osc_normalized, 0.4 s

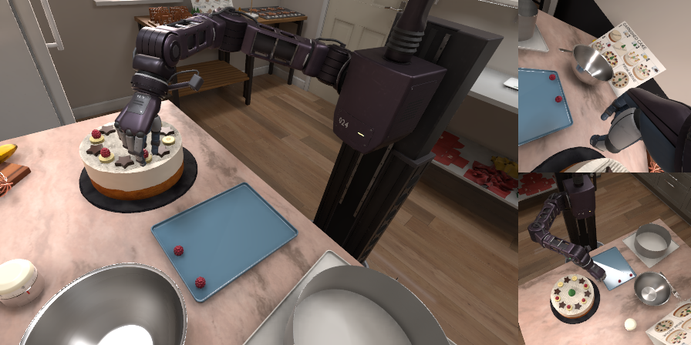R 622 -94 172, 2 2 -100, 75 66 3, 17, tips 12 19 105, 13 60 106, 6 36 62, -8 34 55, -18 33 50. Base. Camera 705 366 527, -47 -59 -66, -83 54 11

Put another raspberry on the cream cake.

[0.026, 0.470, -0.357, -0.003, 0.002, 0.612, 0.57, 0.000, -0.007, 0.000, 0.000, 0.000, 0.000, 0.000, 0.000, 0.000, 0.000, 0.000, 0.000, 0.000, 0.000, 0.000, 0.000, 0.000, 0.000]
